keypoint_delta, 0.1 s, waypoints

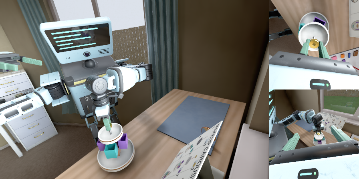R -429 43 468, 94 34 1, 3 -6 -100, 110. L -176 363 450, 0 100 0, 15 0 -99, 31. Base. Camera 589, -6 40 91, 99 14 0

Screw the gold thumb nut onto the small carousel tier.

R500500500 L498513500498500531507501472 B500500500
